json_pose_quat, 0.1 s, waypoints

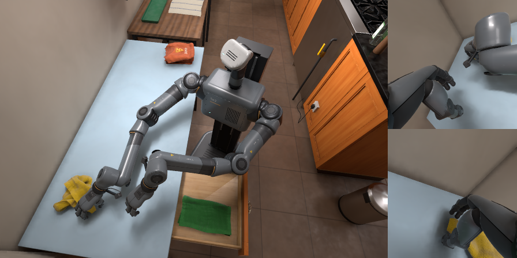R 832 -320 825, 22 -8 -97, 92 -31 24, 53, tips 17 13 123, 27 82 125, 6 83 125, -16 83 121. L 698 -116 951, 0 0 -100, -94 34 0, 51, tips 17 -13 124, 27 -81 125, 6 -81 125, -16 -81 121. Base. Camera 777 167 1841, -48 -25 -84, -50 87 2
{"right": {"position": [0.832, -0.320, 0.825], "rotation": [0.099, 0.806, 0.580, 0.068], "gripper": 0.053, "thumb": [0.017, 0.013, 0.123], "index": [0.027, 0.082, 0.125], "middle": [0.006, 0.083, 0.125], "ring": [-0.016, 0.083, 0.121]}, "left": {"position": [0.698, -0.116, 0.951], "rotation": [0.002, -0.577, 0.817, 0.000], "gripper": 0.051, "thumb": [0.017, -0.013, 0.124], "index": [0.027, -0.081, 0.125], "middle": [0.006, -0.081, 0.125], "ring": [-0.016, -0.081, 0.121]}, "base": [0.000, 0.000, 0.000]}

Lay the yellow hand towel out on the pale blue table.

{"right": {"position": [0.831, -0.320, 0.821], "gripper": 0.030, "thumb": [0.018, 0.030, 0.121], "index": [0.026, 0.073, 0.124], "middle": [0.006, 0.078, 0.124], "ring": [-0.016, 0.079, 0.121]}, "left": {"position": [0.698, -0.116, 0.950], "gripper": 0.052, "index": [0.026, -0.079, 0.125], "ring": [-0.015, -0.080, 0.121]}, "base": [0.000, 0.000, -0.001]}
